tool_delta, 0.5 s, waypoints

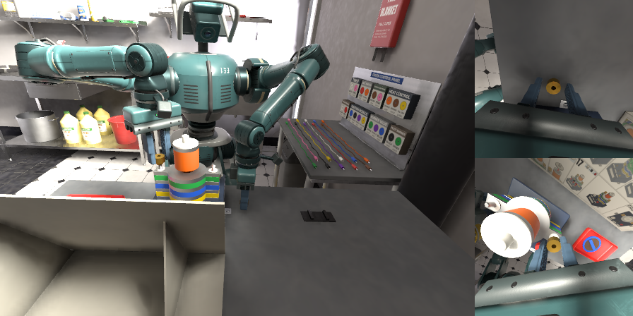R -173 246 480, 0 100 0, -70 0 -72, 26. L 40 414 547, 0 100 0, -7 -1 -100, 46. Base. Camera 1253, 2 45 89, 100 -5 0

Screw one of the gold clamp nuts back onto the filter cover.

R500499511500500555474 B500500500
